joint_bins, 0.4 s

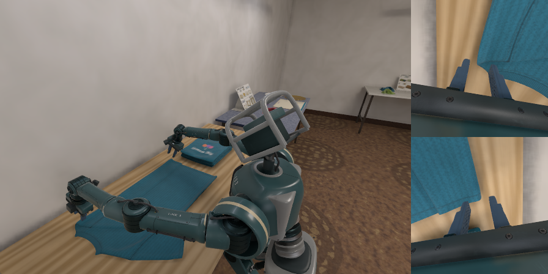R joints 92 23 -95 36 -91 67 -75, 720 -280 834, 38 1 -92, 92 -1 38, 34. L joints 91 24 -93 25 -88 67 -88, 722 348 834, 38 0 -92, -92 -1 -38, 35. Torso joints 247. Base. Camera -84 640 1530, 46 -78 -43, -86 -51 1

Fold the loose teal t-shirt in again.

145 146 127 165 129 153 146 89 146 154 124 179 124 152 154 89 128 128 128 128
